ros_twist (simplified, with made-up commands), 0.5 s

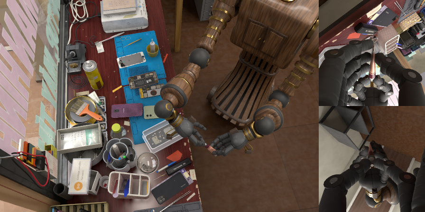R 714 39 157, -12 79 -60, -68 -51 -53, 1, tips 0 -10 145, 23 86 142, 0 9 147, -23 78 145. L 698 104 118, 71 -48 -51, 70 42 57, 2, tips 0 12 145, 23 -7 146, 0 -8 147, -23 -9 147. Camera 1149 167 1317, -36 -29 -89, -60 80 -2

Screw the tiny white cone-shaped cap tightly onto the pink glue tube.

right_twist: {linear: {x: 0.000, y: -0.002, z: 0.001}, angular: {x: 0.00, y: 0.00, z: 0.00}}
right_gripper: {position: 0.016}
right_thumb: {thumb_x: 0.000, thumb_y: -0.018, thumb_z: 0.002}
right_index: {index_x: 0.000, index_y: 0.013, index_z: -0.010}
right_middle: {middle_x: 0.000, middle_y: 0.018, middle_z: 0.003}
right_ring: {ring_x: 0.000, ring_y: 0.022, ring_z: -0.011}
left_twist: {linear: {x: -0.001, y: -0.002, z: 0.000}, angular: {x: 0.00, y: 0.00, z: 0.00}}
left_gripper: {position: 0.000}
left_thumb: {thumb_x: 0.000, thumb_y: 0.000, thumb_z: 0.000}
left_index: {index_x: 0.000, index_y: 0.000, index_z: 0.000}
left_middle: {middle_x: 0.000, middle_y: 0.000, middle_z: 0.000}
left_ring: {ring_x: 0.000, ring_y: 0.000, ring_z: 0.000}
